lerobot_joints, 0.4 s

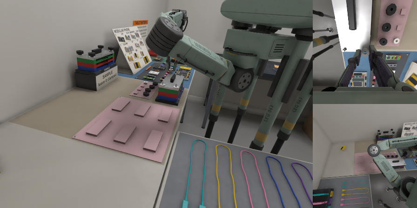R joints 3 110 66 126 -121 -96 -2, 325 -324 120, 0 0 -100, 73 -68 0, 22. Torso joints 606. Base. Camera 867 466 381, -45 -76 -46, -88 47 9
{"j1.pos": 3.2, "j2.pos": 110.4, "j3.pos": 65.9, "j4.pos": 126.0, "j5.pos": -120.5, "j6.pos": -96.1, "j7.pos": -2.1, "grip.pos": 18, "t1.pos": 605.8, "forward.pos": 0.0, "left.pos": 0.0, "turn_left.pos": 0.0}

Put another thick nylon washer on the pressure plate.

{"j1.pos": 3.3, "j2.pos": 110.1, "j3.pos": 66.4, "j4.pos": 126.2, "j5.pos": -120.0, "j6.pos": -95.7, "j7.pos": -2.1, "grip.pos": 15, "t1.pos": 605.8, "forward.pos": 0.0, "left.pos": -0.1, "turn_left.pos": 0.0}
